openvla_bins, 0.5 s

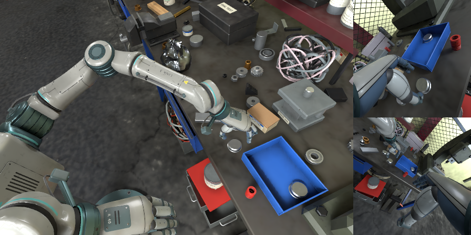R -66 209 410, 14 57 81, 96 -29 3, 93, tips 15 -10 122, 21 103 119, 4 105 123, -13 105 119, -28 101 98. L 208 69 677, 14 58 80, -98 -5 21, 66, tips 14 -7 122, 24 -88 123, 6 -88 123, -9 -32 79, -18 -32 70. Camera 683, -14 -57 -81

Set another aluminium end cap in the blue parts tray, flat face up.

128 128 128 128 128 128 255 128 128 128 128 128 128 128 128 128 128 128 128 128 128 128 130 132 135 129 128 128 181 128 128 128 128 128 128 128 128 128 128 128 128 128 128 128
